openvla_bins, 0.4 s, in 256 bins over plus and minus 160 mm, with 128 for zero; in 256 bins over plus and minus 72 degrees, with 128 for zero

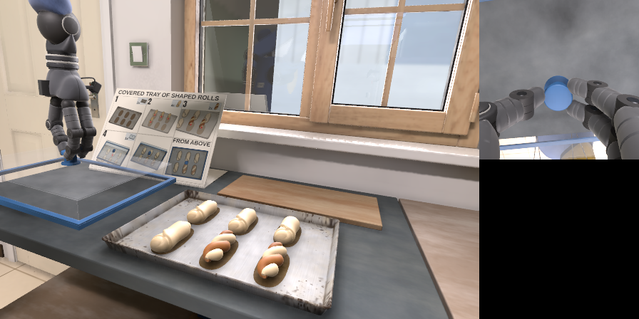R -394 -25 652, -7 96 25, 85 19 -50, 25, tips 0 -28 176, 15 19 178, -15 20 178. Base. Camera 281, 5 -97 -24

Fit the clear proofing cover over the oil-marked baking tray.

197 127 101 128 128 128 16 128 129 127 128 128 127 128 127 127 128 128 128
